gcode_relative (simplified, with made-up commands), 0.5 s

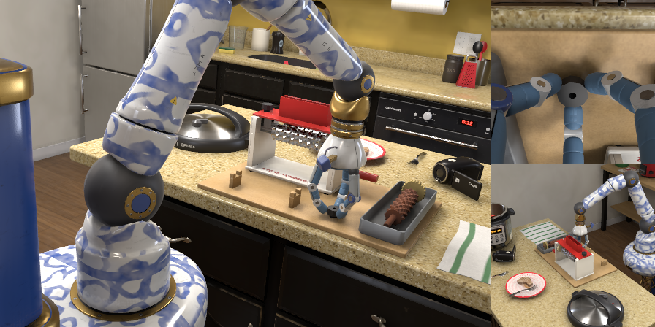R 447 -183 33, 0 -1 -100, 51 86 -1, 25, tips 0 -20 147, 18 10 147, -18 10 148. Base. Camera -429 -481 438, 81 47 -34, 53 -85 8

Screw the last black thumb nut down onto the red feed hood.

G91 G1 X0.0 Y0.0 Z0.0 A0.0 B0.0 C0.0 S6.5
M100 (thumb) 0.0 11.8 -6.6
M100 (index) -14.8 -8.7 -9.4
M100 (middle) 15.1 -9.4 -9.8
